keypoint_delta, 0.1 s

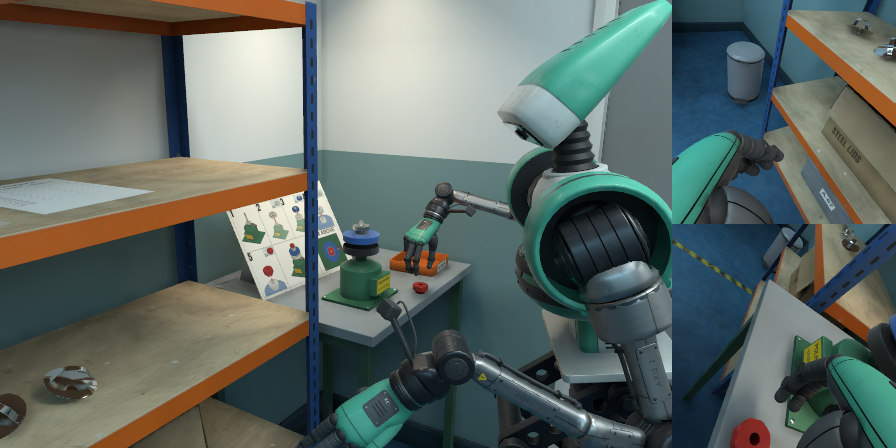R 243 495 1493, -3 100 3, -72 0 -69, 55, tips 15 12 124, 24 81 125, 6 82 125, -10 39 64, -22 39 59. L -5 494 726, -40 71 58, 71 -16 69, 96, tips 15 12 123, 21 -106 124, 4 -106 125, -13 -107 122, -28 -104 102. Base. Camera 569, 0 24 97, 100 0 0

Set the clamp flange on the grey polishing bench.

R513460492494499512474496523t500499500i500500500m500501500r500500501l501500501 L500500500 B500500500
